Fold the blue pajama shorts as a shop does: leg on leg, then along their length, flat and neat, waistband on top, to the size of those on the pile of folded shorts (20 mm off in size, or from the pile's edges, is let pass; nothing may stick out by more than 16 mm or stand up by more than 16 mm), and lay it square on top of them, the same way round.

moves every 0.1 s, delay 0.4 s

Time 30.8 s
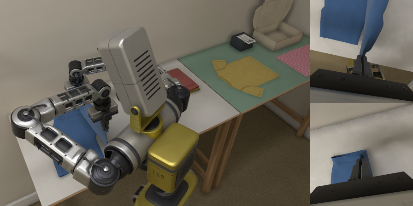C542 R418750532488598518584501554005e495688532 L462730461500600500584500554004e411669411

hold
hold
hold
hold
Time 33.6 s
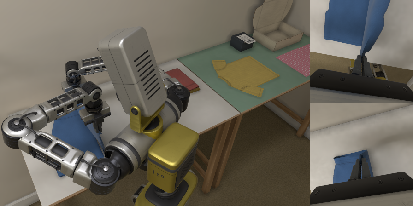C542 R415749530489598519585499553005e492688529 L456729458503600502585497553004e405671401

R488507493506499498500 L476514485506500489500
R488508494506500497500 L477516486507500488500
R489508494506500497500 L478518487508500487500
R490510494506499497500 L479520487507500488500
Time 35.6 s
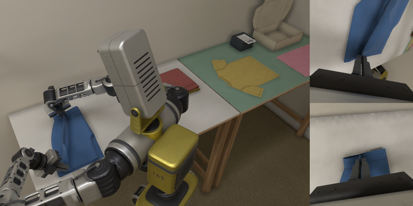C542 R399768520500590543582475551005e469701501 L422767437555576534565435540004e405706350

L501501500
hold
R501502502 Le500496502
R504501504 L506499502
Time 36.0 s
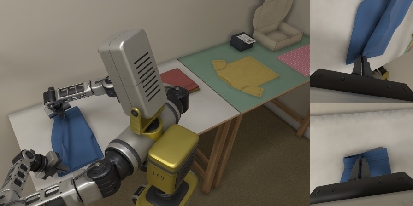C542 R399768520500590543582475551005e468702500 L422769437555576534565435540004e405707350

R507500505 L511497504
R508498506 L514493506
R508495506 L515488508499500500500
R509493506 L517484510
R510491506 L519480512
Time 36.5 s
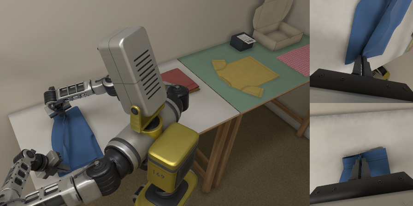C542 R400768520500590543582475551005e469700501 L423769437555576534565435540004e405706350

R511489507 L523477514
R513489507 L525476515
R513488508 L526474516
R513487508 L527472517e494490520
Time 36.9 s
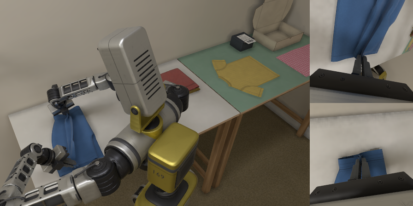C542 R403766523500590544582475551005e472698507 L430763441554577534565436541004e404705352

R514487508 L528472517e494488522
R514487508 L528473516e495489523
R513487508 L527473515e496488524
R512489507 L526475515e496488523
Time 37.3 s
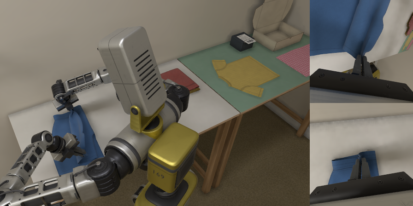C542 R408761526500590544582475551005e476693514 L441752448554577533565436541004e402702358

R511490506 L523477514e498490524
R510491505 L520480512e499490521
R508492505 L517483510e499489517
R507494504 L514486508
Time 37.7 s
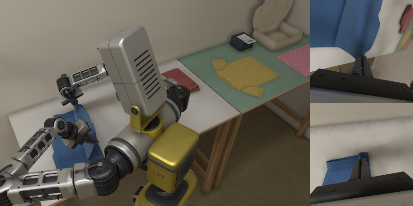C542 R414755529500590544582476551005e482689521 L453740456554577533565436541004e399697367

R505496503 L509491505
R502497502 L505495503
hold
R499501500 L499501499
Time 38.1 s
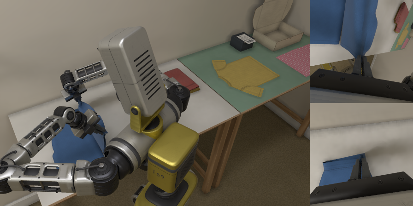C542 R418752532500590544582475551005e486686525 L461732461554577533565436541004e398692377

R498502499 L496504497
R497503498501500500500 L493506496
R496504497 L491508495
R495505497 L490510494
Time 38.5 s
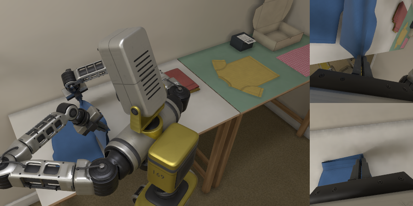C542 R419751533500590543582475551005e488685526 L463730462554577534565436541004e399690380

R494506496 L488513492
R493507496 L486514491
R492507496 L484515491
R492507495 L483516490
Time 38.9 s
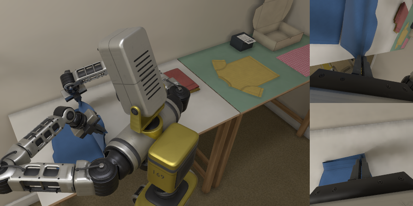C542 R418752531500590544582475551005e486686525 L460733460554577534565436541004e398692377

R492508495 L482518489
R491509495 L481519489
R490509495 L481519489
R490509494 L480520488
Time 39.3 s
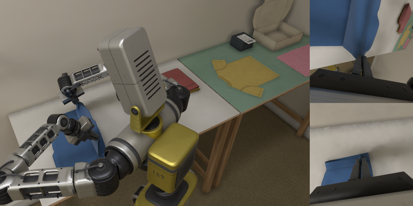C542 R415755530500590544582475551005e483688522 L453740456555577534565436541004e399696370

R490509494 L480520488
R490509495 L480520488
R491509495 L481519488e504504487
R491509494 L481518488e504503489
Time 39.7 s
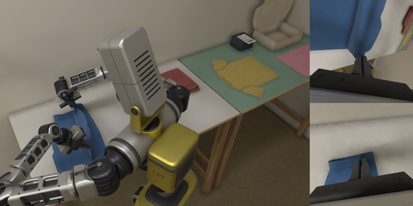C542 R411759527500590544582475551005e479691518 L445748451555577534565436541004e400700363

R491508495 L482518489e503502492
R492508495 L483518490e503505493
R492507496 L484515491e503505494
R493506496 L486514491
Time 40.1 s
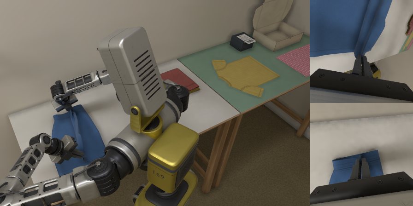C542 R407762525500590544582475551005e475694513 L438756446555577534565436541004e402703356

R494506496 L487513492
R494506497 L489511493
R495504499 L491508494
R496504499 L493507495
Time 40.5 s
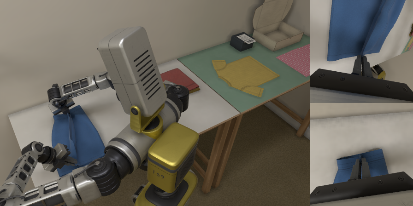C542 R403766522500590544582475551005e472697508 L429764441555577534565436541004e404705353

L495505496
R498503500 L497503497
hold
L500501499
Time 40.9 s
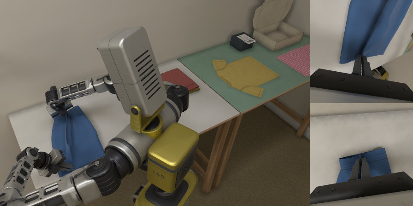C542 R401768521500590544582475551005e470700504 L425768438554577534565436541004e405706351

hold
hold
R498503500500500501507 L499501498
R497504499500500501490 L497501497
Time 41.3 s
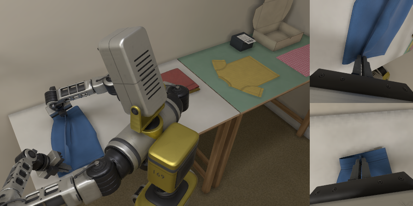C542 R400768521500590544582475551005e469700502 L424769438554577534565436541004e405706351

R497503499 L497501497
R498503500499500500514 L498501497499501500515
R500503501499500500504 L500500498499501500505
R502503501500500500508 L500503498499500500500
R503500502 L503499501500500500510
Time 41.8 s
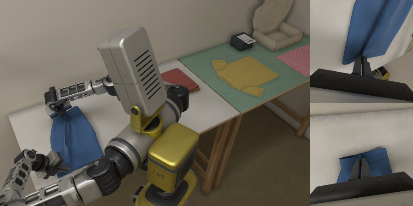C542 R400768520500590544583475551005e469700502 L423769437554577534565436541004e405706350

R504499503500500500509 L504497502500500500520
R504498503 L503497502
R502499502 L501501501
hold
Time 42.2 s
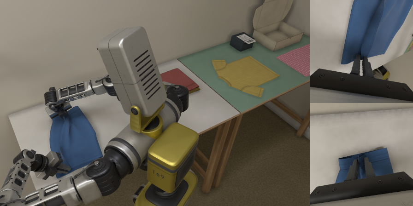C542 R400769520500590544582475551019e469701501 L423769436555576534565436540008e405706350

R500500500 L500500500
R499500499 L499500499
R498499498 L498500499
R497499498499500502500 L497500498
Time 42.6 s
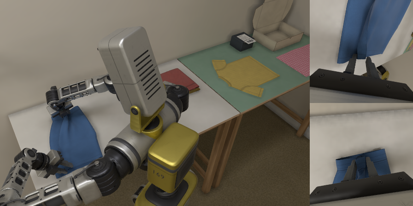C542 R401769521500590544582475551028e470700504 L424768437555576534565435540028e405706350

R495499497498500504500 L495500497
R494499497497500505500 L494500497
R493499496497499505500 L493500496
R492499495498499505500 L492499495
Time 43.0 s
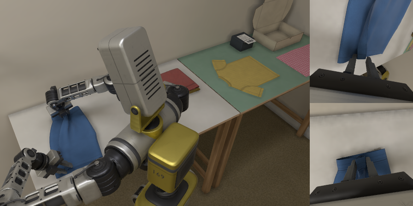C542 R401768521500590543583476551028e470700504 L423767437555576534565436540028e405706350

R492498495498500505500 L490499494
R491498494497500505500 L489499494
R491498494497500504500 L490499495
R491498494498500504500 L490499494
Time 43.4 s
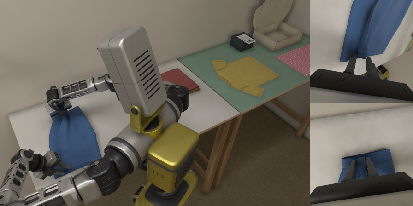C542 R398768519494591540584483552028e471699506 L421767435555576534565436540028e406706349

R491498494498500505500 L490499494
R490497494498500505500 L490498494
R490496495498500505500 L490497494
R489496493498500505500 L488496494
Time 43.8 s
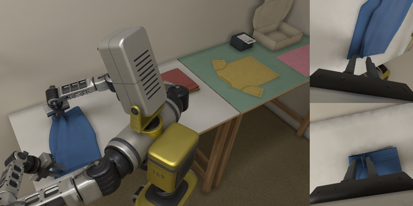C542 R394767517487592536585492553028e471699506 L416767433555576534565436540028e406705348

R489495493498500506500 L488495493
R490494493498500506500 L488494493
R491492493498500505500 L490493494
R493491494498500505500 L492492495e499493499
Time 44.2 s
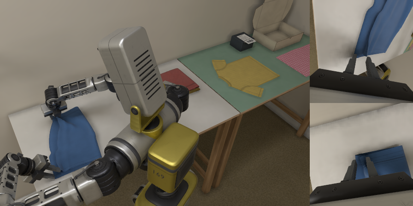C542 R390766514481592533585499553028e471699505 L412766430555576534565436540028e407705346

R495491495498500505500 L494491496499500501500
R498490497498500503500 L496490498498500504500
R501488498499500502500 L498489499496500506500
R503486497 L497486498495500508500
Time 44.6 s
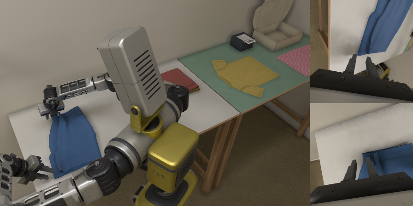C542 R386762511472591530585508553028e471698505 L407763427555576534565435540028e407703345

R504483497 L498484498495500509500
R505481496499500501500 L498482498495500509500
R506479496 L498480497495500508500
R508478497 L499477497495500508500
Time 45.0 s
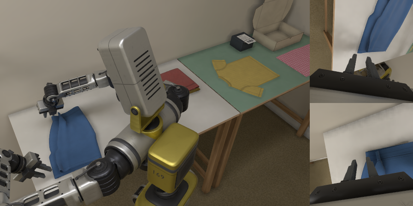C542 R385757509468590528584513552028e472695508 L405758426550581530569442543028e407700344

R508478497 L499478498495500508500
R506487498 L499486499
R502496499 L500496500499501501500
R500500500500500500500
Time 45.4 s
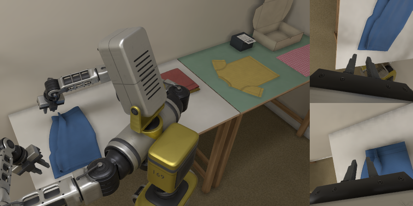C542 R388749508467590527584515552028e474690512 L404750424538589524576455547028e407696343

hold
hold
R501504502 L502503502499500502500
R502508504500500499504 L504507504498500504504
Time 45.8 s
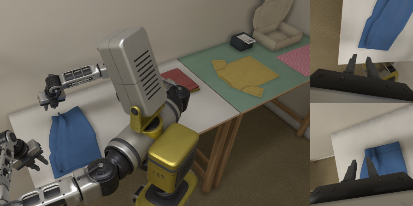C542 R390744507467590528584515552028e476687514 L404745424533592520579461548028e407693344

R503511505501500498500 L506509506497500505500
R503512506501500497500 L506511507496500506500
R504513506501500497500 L507513508496500507500
R505514507501500497500 L508514508496499507500
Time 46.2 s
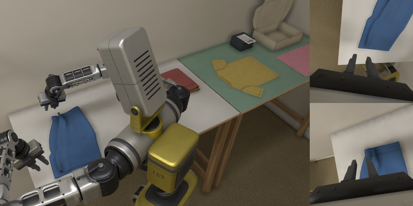C542 R390744507467590528584515552028e476687514 L404745424532593519579463549028e406693344

R505515508501500497500 L508514508496500508500
R505515508502500497500 L508514509496500508500e494498518
R505515507502500497500 L508514509496500508500e494498520
R505514507501500497504 L507513509496500508504e495501518
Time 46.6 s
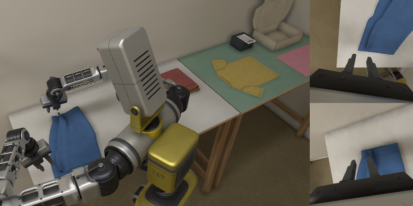C542 R391750510471591529584510552032e476689514 L407751428522597513582474551032e404694348

R504513507501500497500 L507512507496500507500
R504512506501500497500 L507511507496500506497
R504511505501500498500 L506510506497500505500
R503508504501500498500 L504507505498500504500
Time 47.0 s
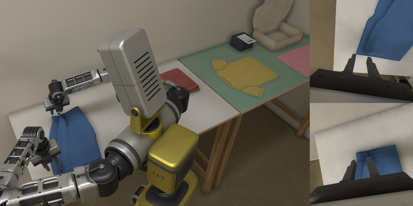C542 R394757513475592531585505553034e476693514 L411758432510599506584488552032e402694355

L503504502499500503500
R500502500500500500503
hold
R500500500500500500495
